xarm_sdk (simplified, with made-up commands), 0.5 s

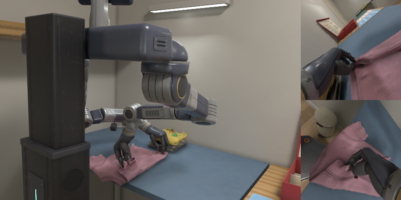R 297 130 31, 2 -35 -94, 4 93 -35, 0, tips 13 50 120, 23 52 125, 5 58 127, -13 49 122, -28 50 109. L 547 114 26, 9 -33 -94, -15 93 -34, 0, tips 19 -49 121, 29 -58 126, 4 -51 124, -12 -49 122, -27 -51 110. Base. Camera -482 -603 484, 78 61 -16, 62 -78 4
right.set_servo_cartesian([296.8, 130.4, 31.2, -159.3, 1.9, 178.2])
right.set_gripper_position(0)
right.move_thumb(13.2, 50.0, 120.4)
right.move_index(22.9, 52.3, 125.0)
right.move_middle(4.7, 57.6, 126.6)
right.move_ring(-12.8, 49.0, 121.8)
right.move_little(-28.1, 50.4, 109.4)
left.set_servo_cartesian([546.9, 113.5, 26.4, -160.1, 1.8, -169.9])
left.set_gripper_position(0)
left.move_thumb(19.5, -48.9, 121.1)
left.move_index(29.1, -58.0, 126.3)
left.move_middle(4.3, -50.9, 123.5)
left.move_ring(-12.3, -49.0, 121.9)
left.move_little(-27.2, -51.0, 109.6)
base.move(0.0, 0.0, 0.0)

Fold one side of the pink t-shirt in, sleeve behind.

right.set_servo_cartesian([295.7, 144.5, 30.2, -163.7, 1.3, 178.6])
right.move_thumb(16.2, 49.0, 120.4)
right.move_index(20.9, 50.3, 123.0)
right.move_middle(3.7, 53.6, 123.6)
right.move_ring(-12.8, 56.0, 121.8)
right.move_little(-28.1, 55.4, 109.4)
left.set_servo_cartesian([545.8, 123.5, 26.8, -160.1, 1.8, -169.9])
left.move_thumb(20.1, -72.4, 106.7)
left.move_index(19.7, -36.7, 116.3)
left.move_middle(4.7, -44.6, 120.2)
left.move_little(-27.2, -50.9, 109.6)
